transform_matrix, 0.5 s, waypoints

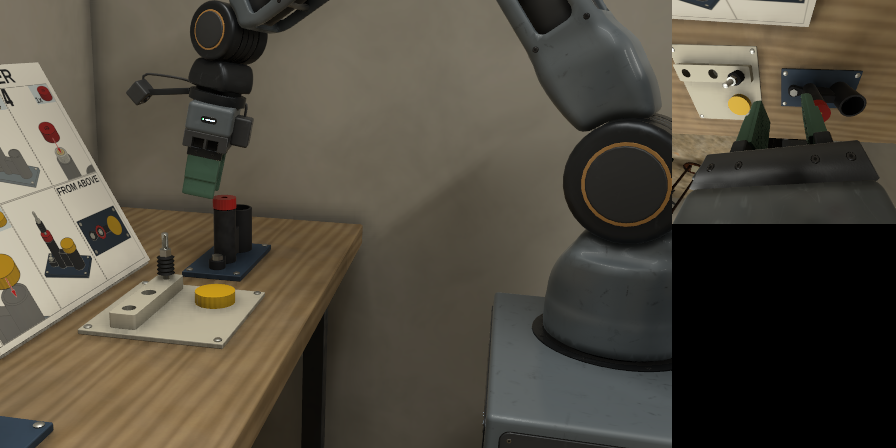R 552 -122 125, 18 5 -98, 24 -97 -1, 41. Camera 185 741 318, 21 -94 -25, -97 -22 3
matrix: 0.953 0.244 0.181 0.552 0.238 -0.970 0.053 -0.122 0.188 -0.008 -0.982 0.125; gripper: 0.041

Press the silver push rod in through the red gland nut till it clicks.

matrix: 0.776 0.403 0.486 0.571 0.338 -0.915 0.219 -0.042 0.533 -0.005 -0.846 0.110
